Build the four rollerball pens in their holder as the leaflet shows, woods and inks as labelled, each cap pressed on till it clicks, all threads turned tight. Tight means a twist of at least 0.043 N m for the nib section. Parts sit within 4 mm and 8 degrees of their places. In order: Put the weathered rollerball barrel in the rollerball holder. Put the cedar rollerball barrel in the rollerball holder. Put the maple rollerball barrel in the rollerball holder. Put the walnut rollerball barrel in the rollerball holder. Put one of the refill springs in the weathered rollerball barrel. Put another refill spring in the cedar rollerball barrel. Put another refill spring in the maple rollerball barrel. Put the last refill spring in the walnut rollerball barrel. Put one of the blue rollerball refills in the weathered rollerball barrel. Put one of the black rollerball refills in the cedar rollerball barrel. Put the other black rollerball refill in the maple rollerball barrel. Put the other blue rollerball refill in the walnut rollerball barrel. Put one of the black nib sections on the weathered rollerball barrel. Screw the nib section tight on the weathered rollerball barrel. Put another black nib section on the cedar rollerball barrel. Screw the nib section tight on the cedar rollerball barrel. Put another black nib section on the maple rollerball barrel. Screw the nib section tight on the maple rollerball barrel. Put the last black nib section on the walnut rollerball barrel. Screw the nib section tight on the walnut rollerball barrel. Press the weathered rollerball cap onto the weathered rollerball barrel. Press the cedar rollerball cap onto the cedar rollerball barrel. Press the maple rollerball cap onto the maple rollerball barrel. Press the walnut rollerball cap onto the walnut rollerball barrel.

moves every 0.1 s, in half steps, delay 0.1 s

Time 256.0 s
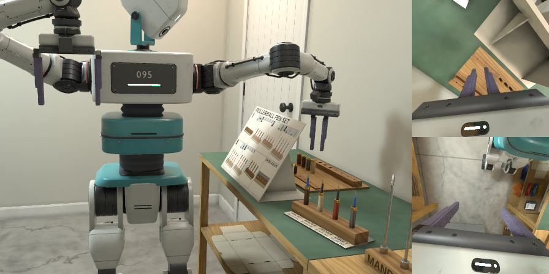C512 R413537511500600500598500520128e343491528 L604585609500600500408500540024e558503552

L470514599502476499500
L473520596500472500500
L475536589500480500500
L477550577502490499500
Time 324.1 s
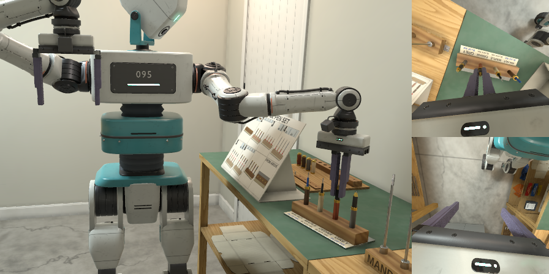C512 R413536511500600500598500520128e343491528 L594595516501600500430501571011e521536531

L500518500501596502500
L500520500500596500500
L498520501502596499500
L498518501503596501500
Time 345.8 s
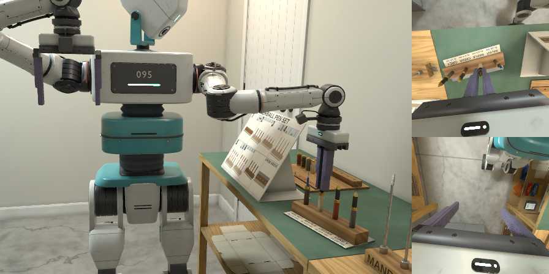C512 R413536511500600500598500520128e343491528 L587594529500600500465500594011e512534530

L500506500500606500500
L500506500500604500500
L500506500502604499500e501510502
L500506500502604499500
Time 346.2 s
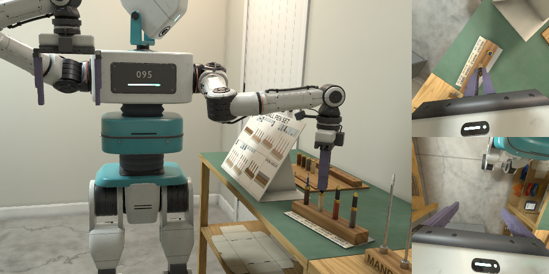C512 R413536511500600500598500520128e343491528 L587594529500600500542500591011e512536530

L500506500500604500500
L501506502500606500500
L501506502500606500500e501512502
L500506500500604500500
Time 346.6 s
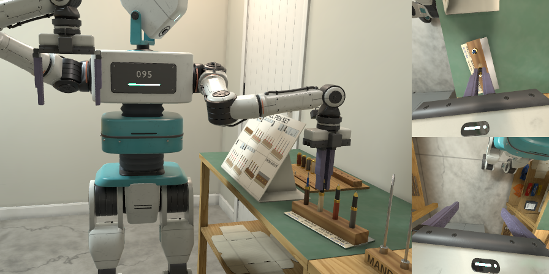C512 R413536511500600500598500520128e343491528 L587594529500600500597500524011e513539531

L500506500500604500500
L500506500500604500500
L501506502500604500500e501514504
L500506500500606500500
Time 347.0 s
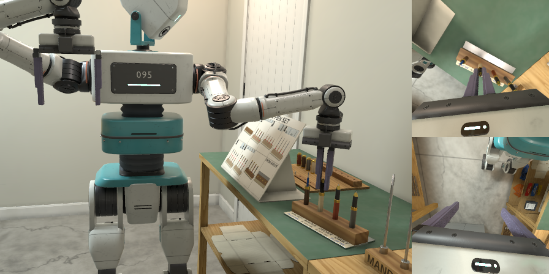C512 R413536511500600500598500520128e343491528 L587594529500600500586500448011e513542531

L500506500500598500510
L500506500500560500500
L500506500500522500500
hold
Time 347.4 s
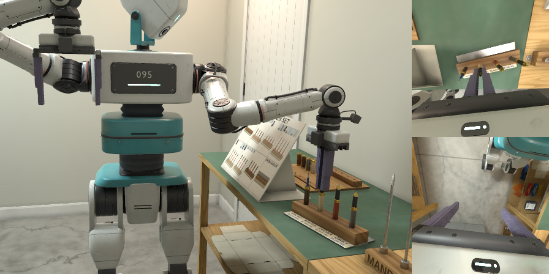C512 R413536511500600500598500520128e343491528 L587594529500600500537500407011e514544532

L500502500500492500500
L500498500500454500500
L500498500500414500500
L500498500500398500500e494478494
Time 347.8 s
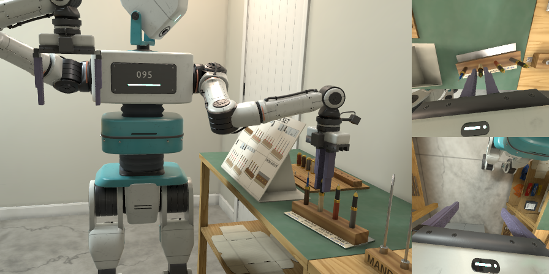C512 R413536511500600500598500520128e343491528 L587595529500600500548500413021e514544532

L500498500500394500500
L500498500500392500500
L500498500500394500500
L500498500500394500500
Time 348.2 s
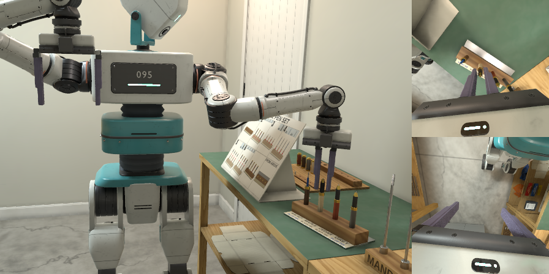C512 R413536511500600500598500520128e343491528 L587595529500600500597500474021e513540531

L500498500500394500500e499482496
L500498500500394500500
L500500500500394500500
L500500500501392502500
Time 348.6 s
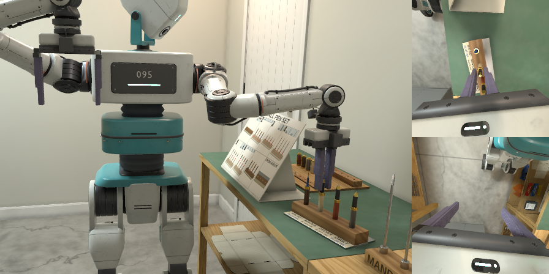C512 R413536511500600500598500520128e343491528 L587594529500600500586500552021e512537530

L500500500501392502500
L500500500500394500500e499488498
L500500500500394500500
L500500500500394500500
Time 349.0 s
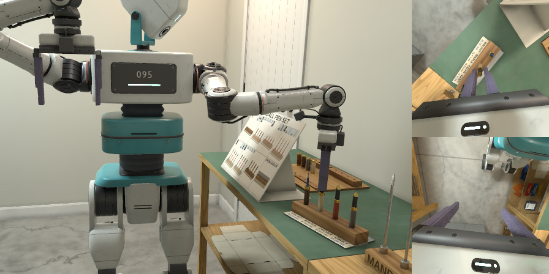C512 R413536511500600500598500520128e343491528 L587594529500600500521500598021e512535530

L500500500500394500500
L500500500500394500500e499488498
L500500500500394500500
L500500500500394500500
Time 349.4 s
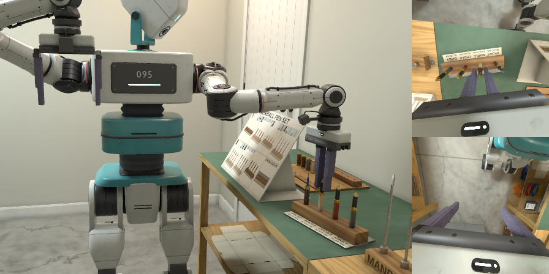C512 R413537511500600500598500520128e343491528 L587594529500600500443500582021e512533530

L500500500500394500500
L500500500500392500500
L500500500500392500500e497488499
L500500500500394500500
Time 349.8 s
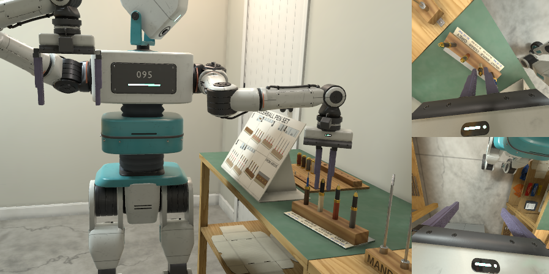C512 R413536511500600500598500520128e343491528 L587594529500600500401500515021e512532529

L500500500499394498500
L500500500499394498500
L499500498500394500500
L500500500500394500500
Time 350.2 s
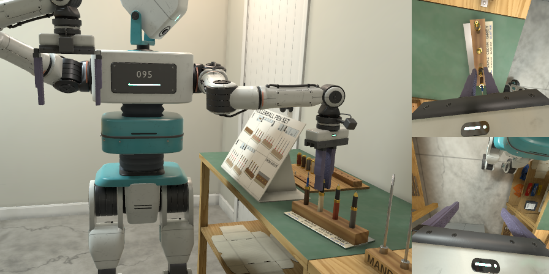C512 R413536511500600500598500520128e343491528 L587594529500600500421500438021e512530529

L500500500500400500500e502492499
L500500500500438500500
hold
hold
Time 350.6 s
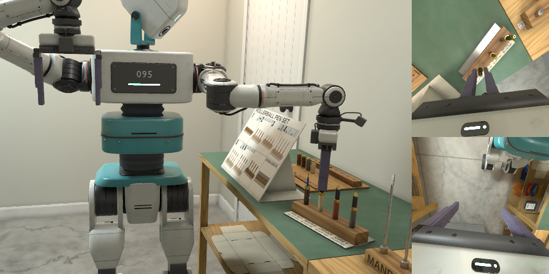C512 R413536511500600500598500520128e343491528 L587594529500600500477500403021e512529529

L500500500500500500479
hold
hold
hold
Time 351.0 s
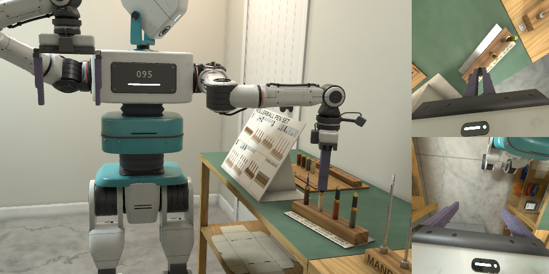C512 R413536511500600500598500520128e343491528 L587594529500600500478500403012e512529529

hold
hold
L500504500500516500500
L500506500500536500500
L500506500500564500500
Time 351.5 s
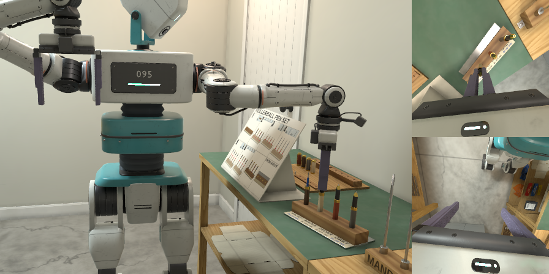C512 R413536511500600500598500520128e343491528 L587594529500600500469500405011e512529529

L500508500500590500500e500504500
L500508500500602500500e500502500
L500506500500606500500
L500506500500606500500
